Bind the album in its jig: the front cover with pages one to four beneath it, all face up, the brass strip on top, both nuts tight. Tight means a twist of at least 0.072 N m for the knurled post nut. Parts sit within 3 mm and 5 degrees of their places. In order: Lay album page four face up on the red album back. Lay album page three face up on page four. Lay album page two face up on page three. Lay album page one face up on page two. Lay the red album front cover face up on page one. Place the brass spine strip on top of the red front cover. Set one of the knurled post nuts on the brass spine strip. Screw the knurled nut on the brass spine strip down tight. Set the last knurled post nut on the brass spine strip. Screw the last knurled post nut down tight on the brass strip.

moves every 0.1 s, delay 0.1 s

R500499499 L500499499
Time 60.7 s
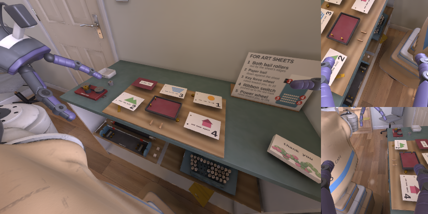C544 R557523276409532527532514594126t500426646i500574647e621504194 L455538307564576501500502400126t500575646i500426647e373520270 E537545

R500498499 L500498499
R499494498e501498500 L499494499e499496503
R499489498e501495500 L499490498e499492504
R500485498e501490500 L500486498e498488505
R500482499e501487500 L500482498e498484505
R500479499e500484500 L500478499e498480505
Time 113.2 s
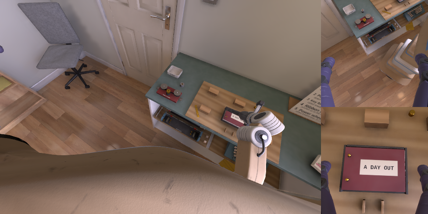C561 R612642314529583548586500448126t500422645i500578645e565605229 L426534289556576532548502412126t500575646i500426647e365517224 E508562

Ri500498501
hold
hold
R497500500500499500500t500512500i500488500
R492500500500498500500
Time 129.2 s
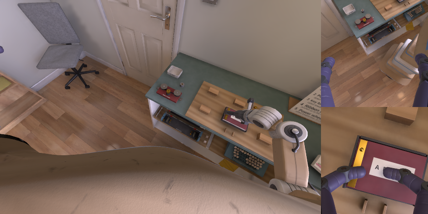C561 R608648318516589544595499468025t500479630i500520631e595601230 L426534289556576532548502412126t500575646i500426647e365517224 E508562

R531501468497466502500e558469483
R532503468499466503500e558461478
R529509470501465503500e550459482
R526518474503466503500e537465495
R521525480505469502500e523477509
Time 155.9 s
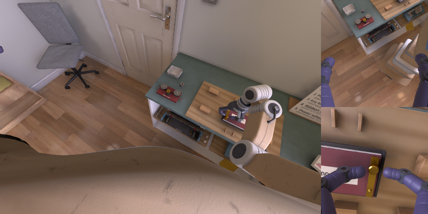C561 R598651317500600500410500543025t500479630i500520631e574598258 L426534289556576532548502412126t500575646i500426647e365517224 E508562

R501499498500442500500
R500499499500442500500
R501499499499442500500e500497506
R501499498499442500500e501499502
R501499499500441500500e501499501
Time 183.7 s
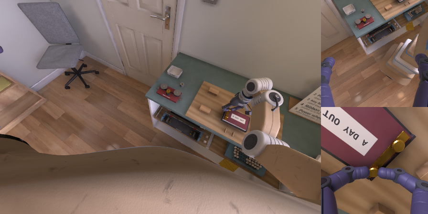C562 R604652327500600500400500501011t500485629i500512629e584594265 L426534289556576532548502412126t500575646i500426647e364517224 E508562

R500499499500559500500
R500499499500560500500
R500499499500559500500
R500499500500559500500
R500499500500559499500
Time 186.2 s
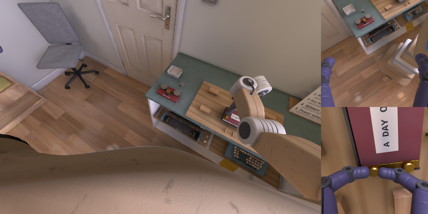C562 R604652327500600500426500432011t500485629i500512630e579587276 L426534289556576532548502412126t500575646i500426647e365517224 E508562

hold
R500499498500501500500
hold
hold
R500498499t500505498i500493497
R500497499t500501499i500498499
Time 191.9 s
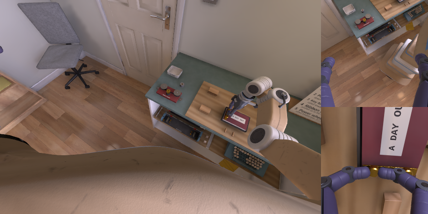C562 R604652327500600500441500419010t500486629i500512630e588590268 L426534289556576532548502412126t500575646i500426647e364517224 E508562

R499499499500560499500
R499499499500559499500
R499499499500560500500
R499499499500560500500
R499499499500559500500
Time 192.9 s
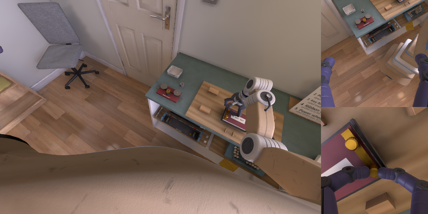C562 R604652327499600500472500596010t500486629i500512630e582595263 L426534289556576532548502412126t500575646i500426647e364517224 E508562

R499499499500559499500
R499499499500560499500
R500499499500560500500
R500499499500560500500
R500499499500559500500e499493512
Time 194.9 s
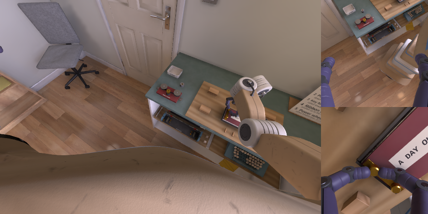C561 R604652327500600500513500401010t500486629i500513630e580587275 L426534289556576532548502412126t500575646i500426647e365517224 E508562

R502500499500518500500e500500500
R501500499500506500500
hold
hold
R501500498500517500500e499499501
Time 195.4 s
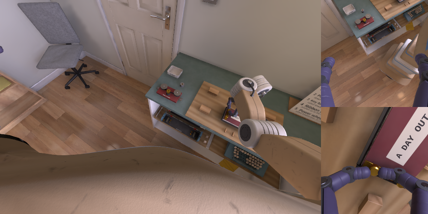C561 R604652327500600500490500401010t500486629i500513630e580587274 L426534289556576532548502412126t500575646i500426647e365517224 E508562

R501500498500531500500e499500500
R502500498500524500500
R502500498
hold
hold
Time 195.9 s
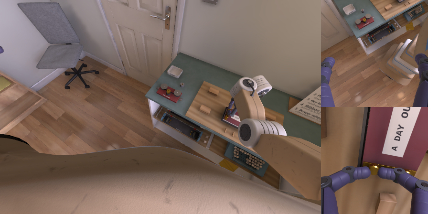C562 R604652327500600500461500408010t500486629i500512630e580587274 L426534289556576532548502412126t500575646i500426647e365517224 E508562

R502499498t500505497i500491495
Rt500500499i500499500
R502497498t500498500i500502500
R502494498501499500500t500499500i500501500e505504495
R502487499503491498500t500498500i500502500e512510484
R501478499506481496500t500492501i500509500e519513477
R500471498508472493500t500483503i500521505
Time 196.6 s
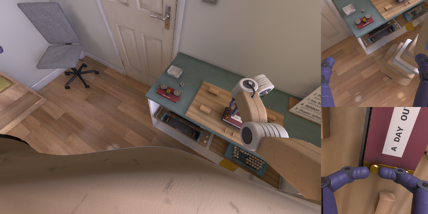C562 R605649327501600502465502406013t500484629i500514630e582589271 L426534289556576532548502412126t500575646i500426647e365517224 E508562

R500468497508467491500t500481510i500524514
R499467495508464489500t500481514
R498468493507464488500i500512509
R497470488506464486500
R496473483505465485500
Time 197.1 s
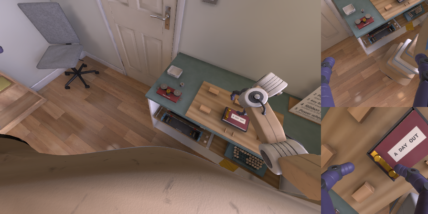C561 R604635326512598518518516403062t500460642i500539643e597593257 L426534289556576532548502412126t500575646i500426647e365517224 E508562

R493478477505466484500
R492484472504467483500t500499500
R492491472503472484500
R492496475502477486500
R495498485501487492500
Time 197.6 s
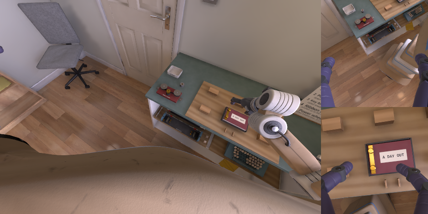C561 R601623315524589539578506438070t500457645i500543645e613590240 L426534289556576532548502412126t500575646i500426647e364517224 E508562

hold
hold
hold
R500499499
R500499499500500500500
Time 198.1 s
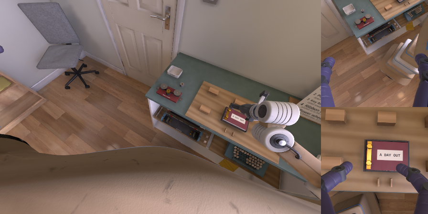C561 R599623311526587543585500447070t500456645i500543645e616588236 L426534289556576532548502412126t500575646i500426647e364517224 E508562

hold
hold
hold
hold
hold
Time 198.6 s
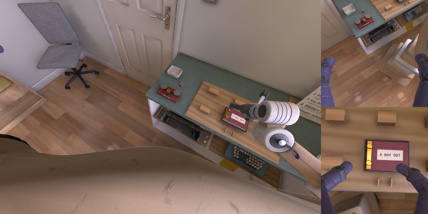C561 R599623311526587542585500447070t500456645i500543645e616588236 L426534289556576532548502412126t500575646i500426647e364517224 E508562

hold
hold
hold
hold
hold
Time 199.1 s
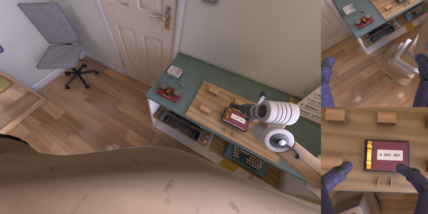C561 R599623311526587542585500447070t500456645i500543645e616588236 L426534289556576532548502412126t500575646i500426647e364517224 E508562

done
